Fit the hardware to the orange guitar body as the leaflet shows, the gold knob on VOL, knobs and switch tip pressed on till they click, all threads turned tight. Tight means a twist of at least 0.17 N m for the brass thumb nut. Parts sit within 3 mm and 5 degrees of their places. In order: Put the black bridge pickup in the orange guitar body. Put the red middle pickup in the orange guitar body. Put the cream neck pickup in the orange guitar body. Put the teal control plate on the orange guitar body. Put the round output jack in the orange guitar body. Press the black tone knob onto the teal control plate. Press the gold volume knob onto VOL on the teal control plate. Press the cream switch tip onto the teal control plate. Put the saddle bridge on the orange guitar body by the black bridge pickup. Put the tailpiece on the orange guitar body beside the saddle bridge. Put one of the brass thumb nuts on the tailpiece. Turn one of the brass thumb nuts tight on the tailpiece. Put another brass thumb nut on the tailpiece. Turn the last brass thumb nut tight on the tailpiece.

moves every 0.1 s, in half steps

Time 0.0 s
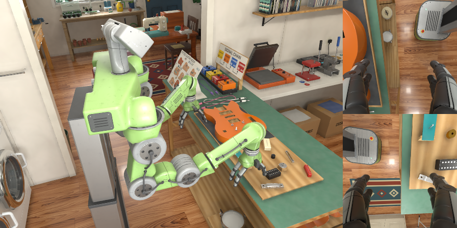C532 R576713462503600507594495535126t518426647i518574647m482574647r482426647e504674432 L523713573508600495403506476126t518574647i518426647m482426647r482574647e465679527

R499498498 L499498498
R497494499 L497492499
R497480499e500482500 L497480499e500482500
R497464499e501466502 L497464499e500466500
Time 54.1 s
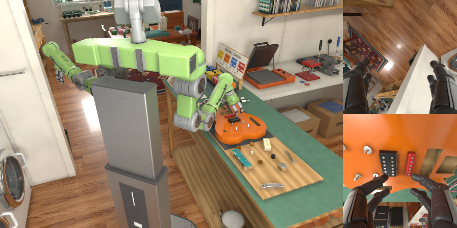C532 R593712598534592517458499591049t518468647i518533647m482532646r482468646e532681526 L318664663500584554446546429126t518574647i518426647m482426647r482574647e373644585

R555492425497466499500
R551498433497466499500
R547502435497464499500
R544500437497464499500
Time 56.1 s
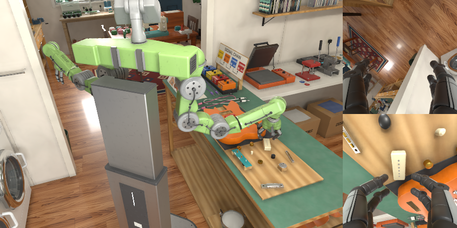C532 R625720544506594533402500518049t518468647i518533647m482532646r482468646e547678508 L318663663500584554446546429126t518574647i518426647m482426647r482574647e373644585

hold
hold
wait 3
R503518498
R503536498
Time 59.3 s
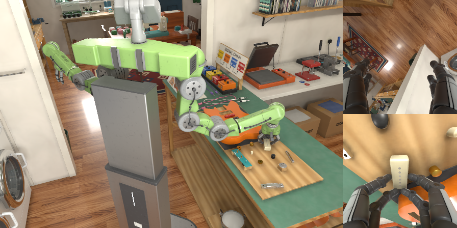C532 R625729545506594533402500518034t518476646i518525647m482509647r482490646e547680508 L318663663500584554446546429126t518574647i518426647m482426647r482574647e373644585

Rm500495500r500504500
Rm500496500r500505500
Ri500498499m500499500r500502500
Rt500507499i500489497m500491496r500509496
Rt500513496i500480493m500482490r500517491
Rt500517494i500474490m500476486r500523487
Rt500514495i500478492m500481489r500519490
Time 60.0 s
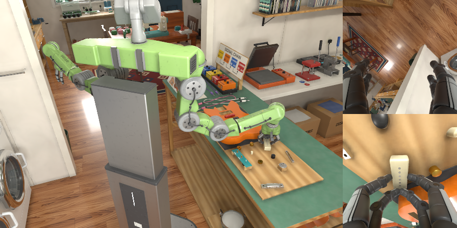C532 R625729545506594533402500518030t518477646i518523646m482504646r482493646e547680508 L318663663500584554446546429126t518574647i518426647m482426647r482574647e373644585

Rt500508497i500486496m500488494r500511494
Rt500507498i500489497m500491496r500509496
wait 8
R501488497
R501474497
R500454500500502500500
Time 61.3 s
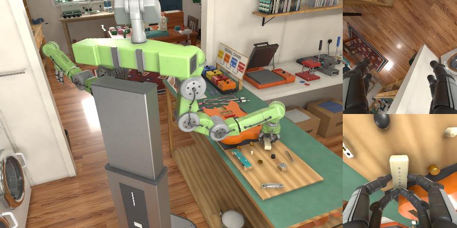C532 R625726545506594533402500518031t518477646i518523646m482504646r482493646e547680508 L318663663500584554446545429126t518574647i518426647m482426647r482574647e373644585

R498438504498508501500
R490426518498516501500t500510497i500487496m500488494r500512494
R480424537498522504500t500511496i500484495m500486492r500514493
R467444562498526504500t500513495i500482494m500483491r500517491e487484524
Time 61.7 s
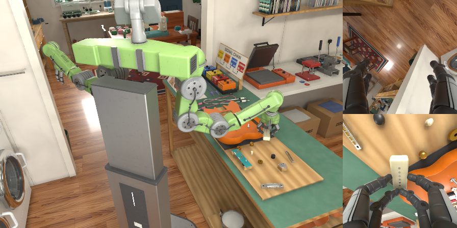C532 R623711549509595531404500529030t518477646i518523646m482504646r482493646e547676510 L318663663500584554446546429126t518574647i518426647m482426647r482574647e373644585

R457470579497530502500t500515495i500479493m500481490r500519490e477496528
R452490584497532502500t500516494i500477491m500479488r500521488e472506528
R453498581498534501500t500517494i500475491r500522488
R454498579498536501500
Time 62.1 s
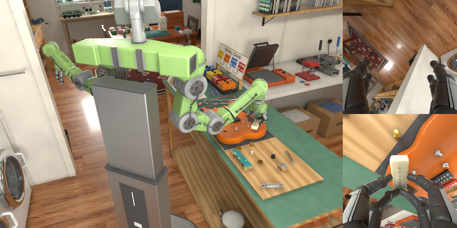C532 R613708567515596525414500551029t518478646i518523646m482504646r482494645e541677516 L318664663500584554446545429126t518574647i518426647m482426647r482574647e373644585

R457500577500536500500m500478487
R459500576500534500500
R456498575500534500500
R454498576502534499500
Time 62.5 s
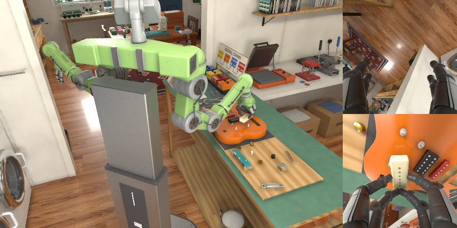C532 R603708584522596519431501572029t518478646i518523646m482504646r482494645e538678523 L318663663500584554446545429126t518574647i518426647m482426647r482574647e373644585

R452498580503534498500
R450498581503534498500
R449498582503534498500
R450500581503530498500
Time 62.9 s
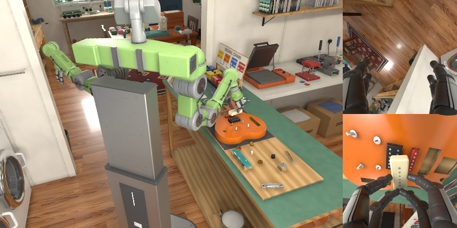C532 R592708602528595514452501588029t518478646i518523646m482504646r482494645e536677533 L318664663500584554446545429126t518574647i518426647m482426647r482574647e373644585

R454502576503524498500
R467506557503516498500
R476512538503510498500
R486514520503506501500
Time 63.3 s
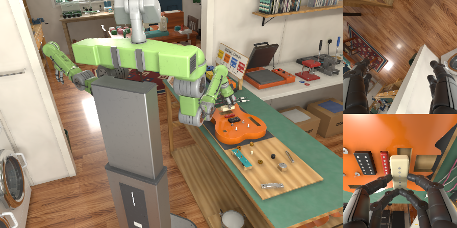C532 R584710616531594511465501594029t518478646i518523646m482504646r482494645e534675542 L318664663500584554446545429126t518574647i518426647m482426647r482574647e373644585

R493512509503504501500
R498510501
R499510498
R501504497500500500500
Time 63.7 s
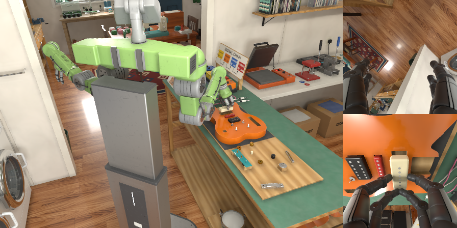C532 R583713617531594511467500594029t518478646i518523646m482504646r482494645e534676543 L318663663500584554446546429126t518574647i518426647m482426647r482574647e373644585

hold
hold
hold
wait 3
R501500497
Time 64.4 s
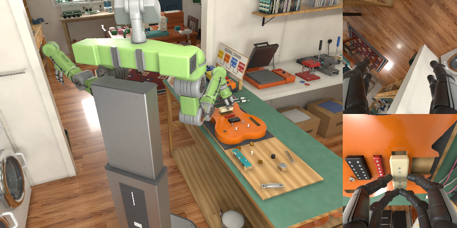C532 R583713617532594511467500594029t518478646i518523646m482504646r482494645e534676543 L318663663500584554446546429126t518574647i518426647m482426647r482574647e373644585

R501506497
R501508497
R500510496
R500510496
